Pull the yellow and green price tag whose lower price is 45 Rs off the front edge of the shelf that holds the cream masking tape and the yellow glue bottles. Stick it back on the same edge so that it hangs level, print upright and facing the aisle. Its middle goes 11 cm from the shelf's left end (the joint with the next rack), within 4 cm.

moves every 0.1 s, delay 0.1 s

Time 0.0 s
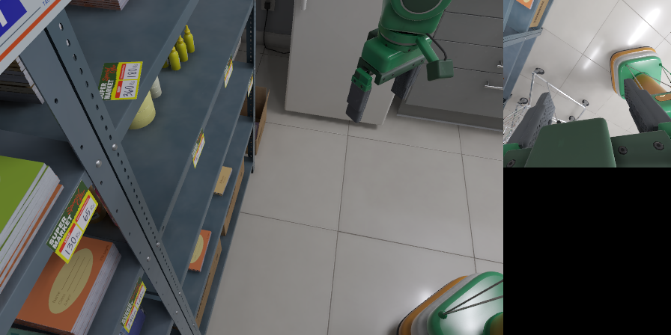C554 R552617375499600500585501553094e617538358

hold
R496503502498499502500
R489509506495498505500
R482517510492496508500
R476522513490494511500
R473524514489494513500
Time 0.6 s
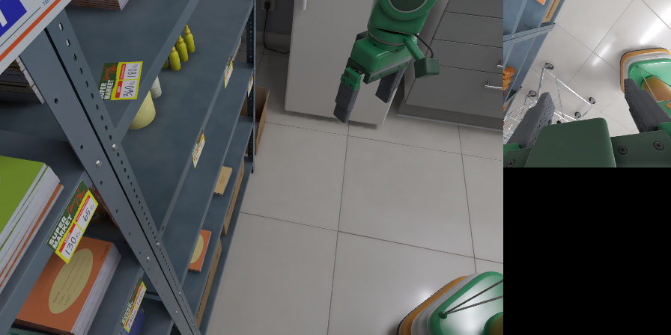C554 R545624379489599489580516558094e616543369

R473524515488495515500
R474524514488495515500
R474524513489494515500
R473524514489495516500
R474522514488496516500
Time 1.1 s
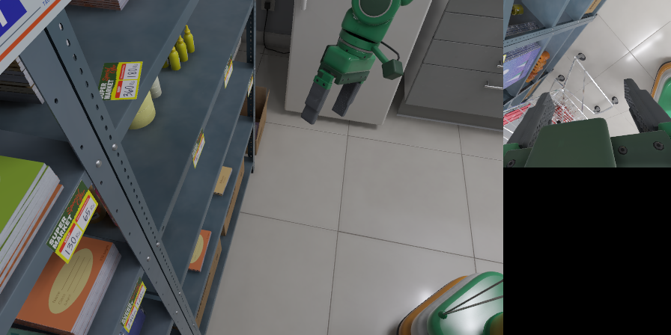C554 R531637387466587466565548558094e616558390

R475522513489496516500
R476524513490496516500
R477526512490497516500
R478527512489498517500
R478527512490498517500
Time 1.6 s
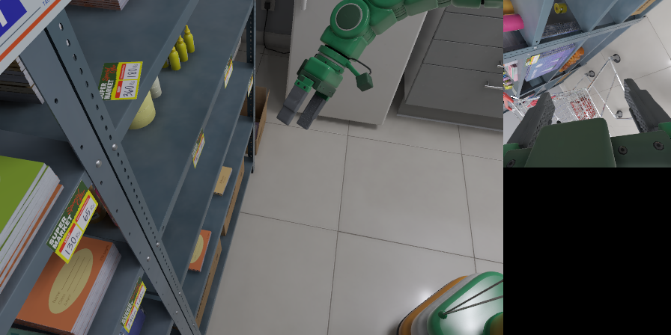C554 R518651394445565447543576549094e614583406

R480529511491498517500e489551514
R481529509491499517500e489548514
R483527510491500516500e489546513
R484526509492501516500e488546511
R486527508492501516500e488546509
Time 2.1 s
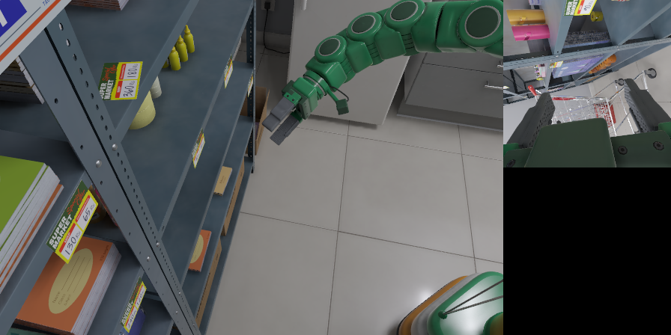C554 R508666399431537438516592537094e607609412

R487525507493501516500e487546508
R487525507493502516500e487547507
R488524506493502517500e486548506
R489521506493503517500e486548506
R488522506493504517500e485548505
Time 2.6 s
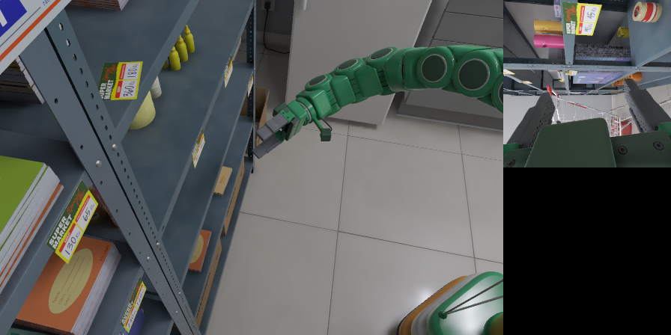C554 R501680403423506437487596525094e599635416

R489520506493504517500e485548504
R489517505494505518500e485548501
R488515503494505518500e484549497
R487512503494505517500e483549495
R487509502494506517500e484550489
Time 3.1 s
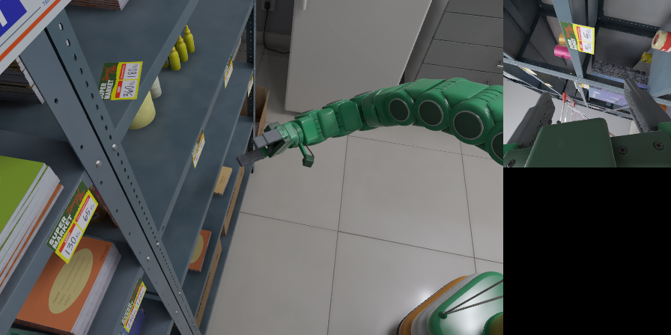C554 R494689405421473445457589517094e590662416

R486507502494507517500e484551484
R484502501494507518500
R484501500495507516500
R486496500496507514500e487535487
R488494500496506512500e489527493
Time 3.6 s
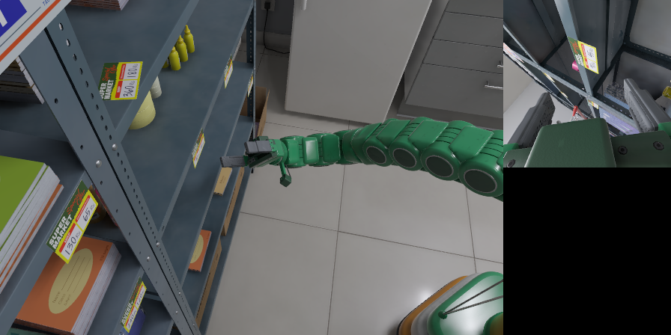C554 R486690406428445457434573517094e582687408

R490494500496505509500e492519495
R493495499497504506500e495513496
hold
hold
R500498500500500500500
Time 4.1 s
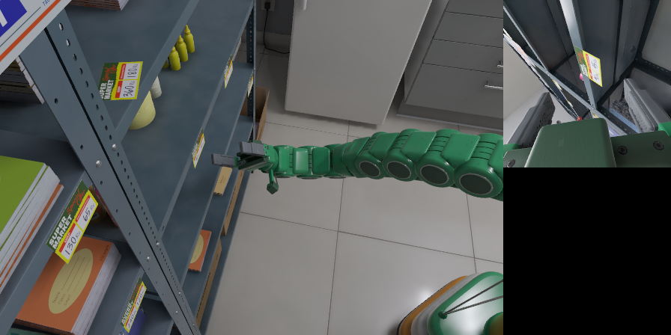C554 R483689406432437464428567519094e580693407

hold
hold
R498499499500500500481
R491494494499501500500e496495499
R483489488497502499476e491489495
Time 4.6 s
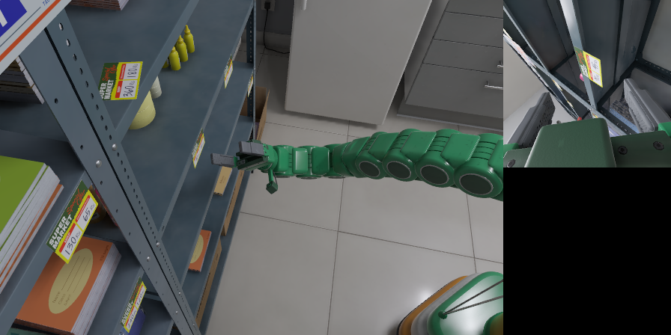C554 R482687405432436464428567519080e579692406

R477485485497502498500
R475484485497503498484
R479484489497503499500
R483486490498501499491
R487489494499501499500
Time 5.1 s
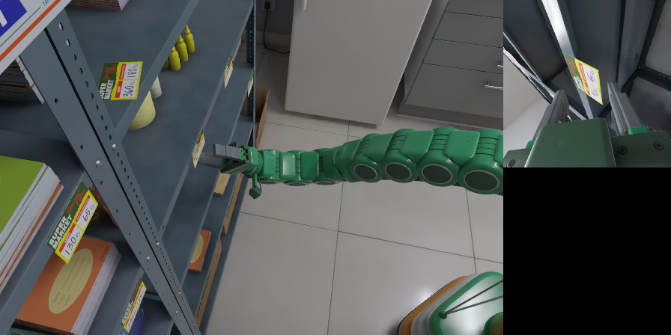C554 R470679398429436470430569517047e572687399

R492493496
R496497498
hold
hold
R500500499500500500460
R500500499500500500460
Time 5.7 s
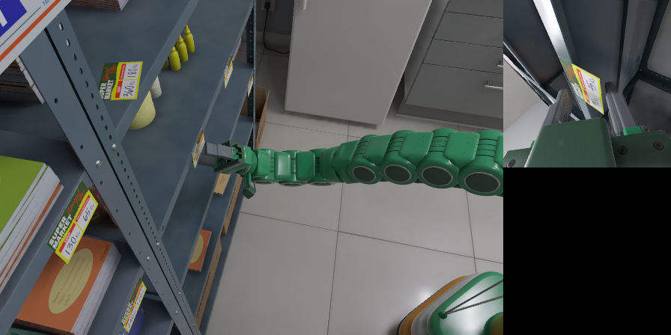C554 R468677397429436471430569518047e571686398

R500500500500500500460
R500499500500500500468
R500496500
hold
hold
